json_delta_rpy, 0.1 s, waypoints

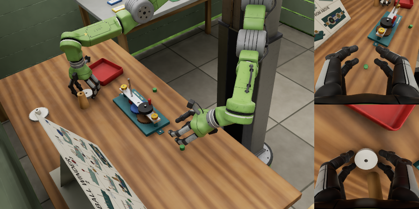R 593 -252 865, 0 0 -100, -64 77 0, 57, tips 19 -37 146, 18 36 147, -18 37 147, -18 -37 147. L 464 248 945, 39 -69 -61, -87 -49 0, 40, tips 18 28 147, 18 -28 147, -18 -28 147, -18 28 147. Base. Camera 907 908 1780, -37 -65 -67, -82 57 -10

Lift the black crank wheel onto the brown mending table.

{"right": {"position": {"x": 0.2, "y": -0.9, "z": -0.1}, "rotation": {"roll": 0.0, "pitch": -0.1, "yaw": -0.3}, "thumb": {"thumb_x": 0.0, "thumb_y": -0.2, "thumb_z": 0.0}, "index": {"index_x": 0.0, "index_y": 0.0, "index_z": 0.3}, "middle": {"middle_x": 0.0, "middle_y": -0.3, "middle_z": 0.3}, "ring": {"ring_x": 0.0, "ring_y": 0.3, "ring_z": 0.2}}, "left": {"position": {"x": 1.0, "y": 0.1, "z": 0.1}, "rotation": {"roll": 4.8, "pitch": 2.7, "yaw": 0.3}, "grip": 0.38, "thumb": {"thumb_x": 0.0, "thumb_y": 6.0, "thumb_z": 0.0}, "index": {"index_x": 0.0, "index_y": -6.0, "index_z": 0.0}, "middle": {"middle_x": 0.0, "middle_y": -6.0, "middle_z": 0.0}, "ring": {"ring_x": 0.0, "ring_y": 6.0, "ring_z": 0.0}}, "base": {"forward": 0.6, "left": 0.3, "turn_left": 0.0}}
